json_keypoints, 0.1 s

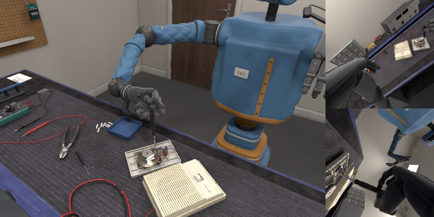R 654 -177 149, 72 69 -7, -67 72 21, 0, tips 18 34 108, 25 55 109, 6 45 63, -14 43 56. L 438 201 281, 0 0 -100, -100 0 0, 96, tips 17 13 122, 29 -106 123, 6 -107 125, -18 -107 121. Camera 1105 159 548, -69 -46 -55, -55 83 0
{"right": {"points": [567.2, -259.5, 156.8, 660.4, -183.9, 146.8, 647.0, -169.6, 151.0], "thumb": [18.0, 33.7, 107.9], "index": [24.7, 55.2, 109.1], "middle": [5.6, 44.7, 62.8], "ring": [-13.6, 43.2, 56.4]}, "left": {"points": [438.6, 200.7, 400.6, 380.3, 200.8, 280.7, 496.3, 200.8, 280.4], "thumb": [16.9, 12.6, 122.0], "index": [29.1, -106.0, 123.5], "middle": [5.6, -106.9, 124.6], "ring": [-18.0, -107.0, 121.0]}}

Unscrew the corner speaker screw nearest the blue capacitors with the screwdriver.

{"right": {"points": [554.4, -243.3, 158.2, 659.7, -185.8, 148.2, 649.3, -169.4, 152.7], "thumb": [20.9, 44.7, 103.4], "index": [23.7, 44.2, 101.6], "middle": [5.6, 44.7, 62.7], "ring": [-13.5, 43.3, 56.4]}, "left": {"points": [438.7, 200.8, 400.3, 380.5, 200.9, 280.4, 496.5, 201.0, 280.2]}}
